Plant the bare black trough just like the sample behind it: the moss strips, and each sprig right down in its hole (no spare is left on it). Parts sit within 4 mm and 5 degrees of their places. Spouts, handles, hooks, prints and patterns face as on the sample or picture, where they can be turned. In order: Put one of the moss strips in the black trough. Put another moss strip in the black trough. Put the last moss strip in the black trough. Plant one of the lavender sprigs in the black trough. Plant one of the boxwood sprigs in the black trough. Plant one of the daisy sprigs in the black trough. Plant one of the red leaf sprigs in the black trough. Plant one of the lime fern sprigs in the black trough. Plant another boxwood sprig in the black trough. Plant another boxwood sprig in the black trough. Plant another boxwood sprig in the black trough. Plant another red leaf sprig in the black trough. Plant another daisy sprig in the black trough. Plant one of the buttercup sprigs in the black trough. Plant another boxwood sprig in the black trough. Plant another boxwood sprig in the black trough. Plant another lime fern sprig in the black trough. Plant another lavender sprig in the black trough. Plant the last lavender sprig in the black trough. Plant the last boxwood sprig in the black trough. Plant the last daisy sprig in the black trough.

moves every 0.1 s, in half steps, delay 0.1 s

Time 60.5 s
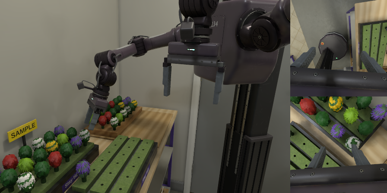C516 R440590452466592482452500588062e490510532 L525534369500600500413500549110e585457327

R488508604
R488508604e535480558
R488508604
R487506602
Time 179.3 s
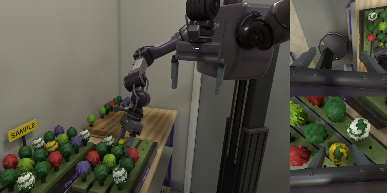C516 R476609439466592481452500588062e497524525 L532534389500600500413500549110e593457347

R503440508
R502418516
R496418537e487464530
R491448571
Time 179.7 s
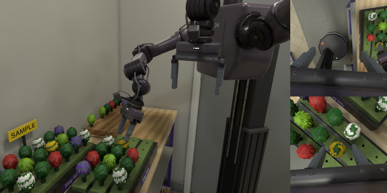C516 R476595441466592481452500588062e496521528 L532534388500600500413500549110e593457347

R486478598
R486496611
R486502611500502500500
R488504608e536476595
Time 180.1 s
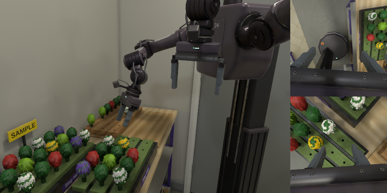C516 R473590459466592481452500588062e498516547 L532534389500600500413500549110e593457347

R486504605502502499500
R486504605
R489504606500502500500
R488504608500504500500
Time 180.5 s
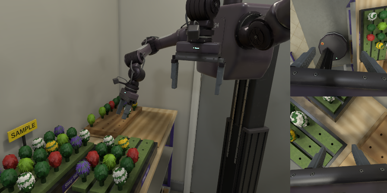C516 R470591486466592483454499589062e507511567 L532534389500600500413500549110e593457347

R486504609
R485504607500502500500
R486504605500504500500
R486504605
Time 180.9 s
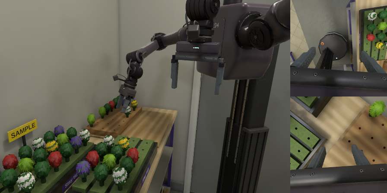C516 R466592510465592483456500590062e522504583 L532534389500600500413500549110e593457347

R487504607500502500500
R487502607500502500500
R487504607500504500500
R486504605
